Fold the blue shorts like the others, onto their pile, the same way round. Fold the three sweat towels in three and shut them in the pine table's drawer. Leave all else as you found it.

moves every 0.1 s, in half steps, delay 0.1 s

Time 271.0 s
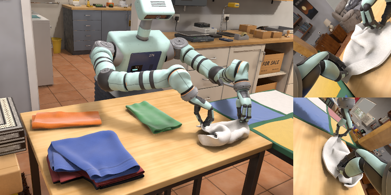C522 R557616488507600498597493478000t513538601i517545604m504548604e465588520 L598616502501600495481505598001t513467603i518453604m503452605e594599596

hold
Rt501508497 Li499509497m501504498
R498498503
Lt501488495
Ri500493497
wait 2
R496488502501504498500 L499488506498498499500
R495476504499506497500 L497478510494496499500
R495466504498508496500 L495466513492496498500
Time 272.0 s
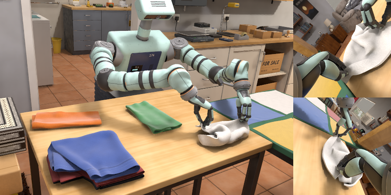C522 R557615488507600498597492476000t513538602i518545604m503548605e464588520 L598615502501600494480506598001t513467603i517453605m504452605e594599596

R494460503499510495500m500496498e491480495 L493460517492496498500
R492458505499510495500 L493458517491496499500
R494458503497512494500 L493458517491496499500i500510496
R494460503497512494500 L493458519492494498500
R492460505499510495500 L492460521492494498500
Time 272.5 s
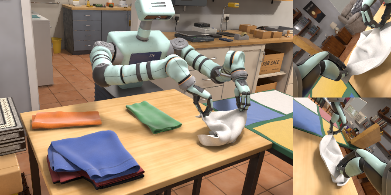C522 R556605489512599495593487466000t513538602i517545604m503548605e461583519 L596605505503599486477515596001t513467603i517453605m504452605e597599599

R491460507499510495500 L491462520492496498500
R491460504499510495500 L492462518492496498500m500505498
R491462507499510495500 L491462520492496498500
R490462508497508494500 L491462520494498499500
R489462510497508494500 L490462522494498499500
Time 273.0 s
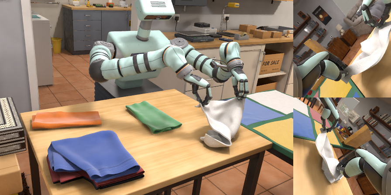C522 R554595490517598492589481458000t513538602i517545604m503548605e457579518 L594595510507597479473522594001t513466603i518453605m504452605e600599601

R489462510496506495500 L490462522494496499500
R488462512496506495500 L490462522494496499500
R488462516497508494500 L489462523494498499500
R487464518497508494500 L489464523494498499500
R489464519496506495500 L489464523495498497500
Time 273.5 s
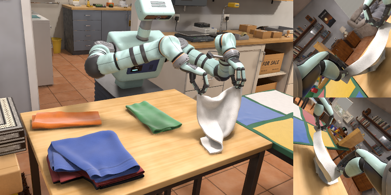C522 R551585492522597487584475453000t512539601i518545604m503545603e453574518 L592585515509596473471529591001t513466603i518453605m504452605e601597602

R488464521496506495500 L488464525495498497500
R487464522497506494500t501494503i500502502m500501502 L487464527494498499500
R486466524497508494500t501497503i500500502m500498502 L485464526494496499500
R484466523498508496500i500498501 L485466526494496499500
R485466526498506496500i500496500m501500500 L485466526494498499500
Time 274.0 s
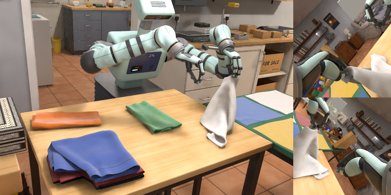C522 R548576497526595482579468448000t513535604i518546606m503545605e449570518 L588576521511594467469534589001t513466603i518453605m504452605e603594603

R489476519498504496500t501506498i500493498m500498499 L489476519
R495490509t501513495i499490496m500495498 L497488510498500499500
Rm500495498
Rt501504499i500497499m500499500
Rt501502499
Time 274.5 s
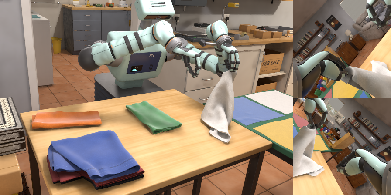C522 R546573500528594480577466446000t512537604i517543605m503542604e447568518 L587573524512593465469537587001t513466603i518453605m504452605e604592604

Ri500497499 L498496503
Rt501503499
R498490503 L498490503
R497474505498500499500t501503499e503486506 L497474505498500499500e503472511
R496456507e502468513 L496456507e502446524
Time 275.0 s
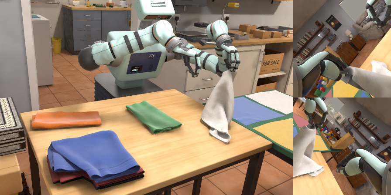C522 R546572500527594480577466446000t512536604i518543606m503542605e447568518 L587572524513593465469537587001t513466603i518453605m504452605e604592603

R497442510498500499500e503454518 L496440511e496432526
R498438508i500498499e506454517 L497438510e492434521
R499450502e507460516 L499450502e492444518
R501462498e504466516 L501462498500500500500e490454517
R501464498e503466515 L501464498e490456517
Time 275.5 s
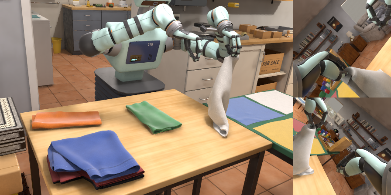C522 R546557501528594479577465447000t512536604i518543605m503542605e447555523 L586557525513593464469538587001t513466603i518453605m504452605e603574609

R499462502e504464516 L500462500e488454516
R499460502e504464516 L499460502e486454515
R500462500500500500500e507464516 L499462502e486456515
R501476498e505474515 L500476500e487464513
R501494498502500501500e507492509 L501494498502500501500e490482508
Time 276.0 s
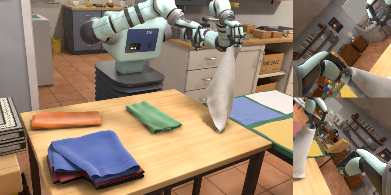C522 R546548501528594480577466447000t512536604i518544605m503542605e447544527 L586547525513593464469538587001t513466603i518453605m504452605e600561614

R501502498i499497499
hold
L500494500
hold
Ri500497499
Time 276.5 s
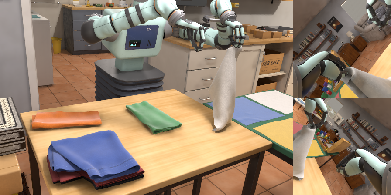C522 R546548500527594481578467446000t512536604i518544606m503542605e448543528 L587548524513593465469537587001t513466603i518453605m504452605e599559615

hold
E500512
E500534
E500554
E500556
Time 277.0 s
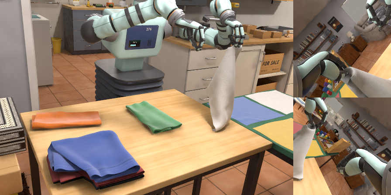C522 R546548500527594481578466447000t512536604i518544606m503542605e448543528 L587548524513593465469537587001t513466603i518453605m504452605e599559615

E500539
hold
hold
hold
hold
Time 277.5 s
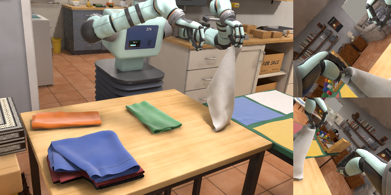C522 R546548500527594481578466447000t512536604i518544606m503542605e448543528 L587548524513593465469537587001t513466603i518453605m504452605e599559615

hold
hold
hold
hold
hold
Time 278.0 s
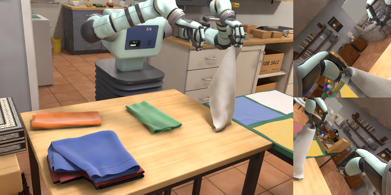C522 R546548500528594481578466447000t512536604i518544606m503542605e448543528 L587548524513593465469537587001t513466603i518453605m504452605e599559615

hold
hold
hold
hold
hold
